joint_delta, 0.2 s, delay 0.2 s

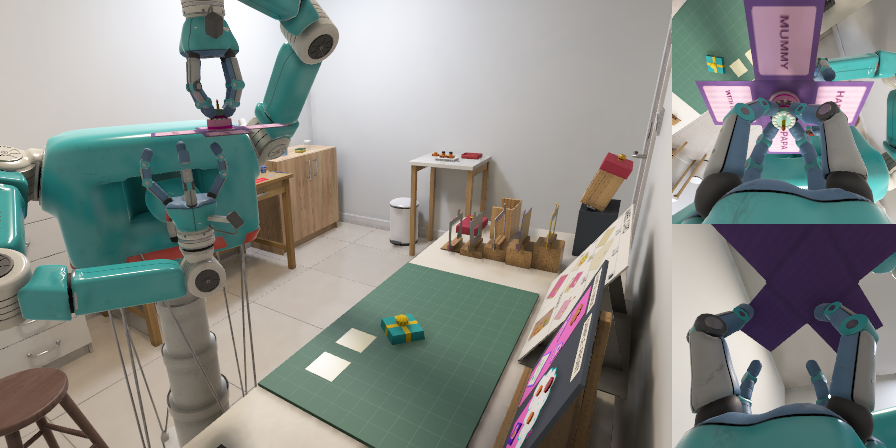R joints 69 17 -80 94 -112 -97 81, 362 -1 483, 0 0 100, -99 16 0, 86, tips 0 -50 123, 49 0 123, 0 50 123, -49 0 123. L joints 134 40 -86 74 -46 103 12, 390 57 548, 1 1 -100, 59 -81 0, 21, tips 0 17 123, 17 0 123, 0 -18 123, -17 0 123. Torso joints 482. Camera 1042 -125 579, -81 48 -33, 52 85 -4

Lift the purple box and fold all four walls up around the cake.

R501499500500501501501501t500501500i500500500m500500500r500500500 L521432513473519485547485t500495498i491500496m501508497r508501497
